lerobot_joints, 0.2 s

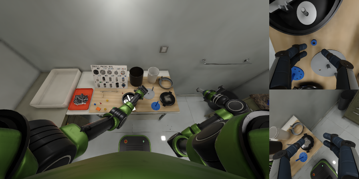R joints 58 2 132 61 -100 92, 424 -501 1242, 56 -26 -79, -63 -75 -20, 50, tips 0 -34 146, 12 33 147, -12 33 147. L joints -34 26 50 -26 -46 -137, 580 -77 911, -4 1 -100, 100 -7 -4, 38, tips 0 28 145, 12 -27 147, -12 -27 146. Torso joints 830. Base. Head 0 58. Camera 102 -3 1822, 53 0 -85, 0 -100 0
{"right_j1.pos": 57.9, "right_j2.pos": 1.6, "right_j3.pos": 131.5, "right_j4.pos": 60.7, "right_j5.pos": -100.3, "right_j6.pos": 92.2, "right_grip.pos": 40, "right_thumb_x.pos": 0.0, "right_thumb_y.pos": -34.3, "right_thumb_z.pos": 145.7, "right_index_x.pos": 11.5, "right_index_y.pos": 32.7, "right_index_z.pos": 146.8, "right_middle_x.pos": -11.5, "right_middle_y.pos": 32.7, "right_middle_z.pos": 146.8, "left_j1.pos": -33.9, "left_j2.pos": 26.3, "left_j3.pos": 50.4, "left_j4.pos": -25.5, "left_j5.pos": -45.5, "left_j6.pos": -137.3, "left_grip.pos": 30, "left_thumb_x.pos": 0.0, "left_thumb_y.pos": 28.3, "left_thumb_z.pos": 145.0, "left_index_x.pos": 11.5, "left_index_y.pos": -27.5, "left_index_z.pos": 146.5, "left_middle_x.pos": -11.5, "left_middle_y.pos": -26.6, "left_middle_z.pos": 146.4, "t1.pos": 830.2, "forward.pos": 0.0, "left.pos": 0.0, "turn_left.pos": 0.0, "pan.pos": 0.0, "tilt.pos": 58.0}

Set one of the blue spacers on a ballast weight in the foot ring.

{"right_j1.pos": 57.9, "right_j2.pos": 1.6, "right_j3.pos": 131.5, "right_j4.pos": 60.8, "right_j5.pos": -100.3, "right_j6.pos": 92.1, "right_grip.pos": 40, "right_thumb_x.pos": 0.0, "right_thumb_y.pos": -34.3, "right_thumb_z.pos": 145.1, "right_index_x.pos": 11.5, "right_index_y.pos": 33.4, "right_index_z.pos": 146.7, "right_middle_x.pos": -11.5, "right_middle_y.pos": 33.4, "right_middle_z.pos": 146.7, "left_j1.pos": -33.0, "left_j2.pos": 28.1, "left_j3.pos": 42.3, "left_j4.pos": -28.2, "left_j5.pos": -39.4, "left_j6.pos": -134.2, "left_grip.pos": 27, "left_thumb_x.pos": 0.0, "left_thumb_y.pos": 26.4, "left_thumb_z.pos": 145.1, "left_index_x.pos": 11.5, "left_index_y.pos": -25.0, "left_index_z.pos": 146.5, "left_middle_x.pos": -11.5, "left_middle_y.pos": -24.6, "left_middle_z.pos": 146.5, "t1.pos": 830.2, "forward.pos": 0.0, "left.pos": 0.0, "turn_left.pos": 0.0, "pan.pos": 0.0, "tilt.pos": 58.0}
